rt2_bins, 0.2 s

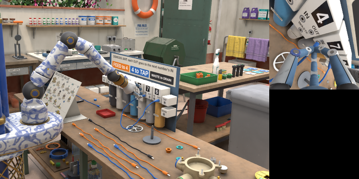R 694 -151 215, 81 -5 -58, 24 -88 41, 1, tips 0 -7 146, 5 4 144, -10 6 147. Base. Camera -483 -1533 741, 61 75 -26, 78 -62 4

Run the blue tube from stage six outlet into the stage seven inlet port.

0 126 128 128 128 128 128 255 128 128 128 128 128 128 128 128 128 128 128 128
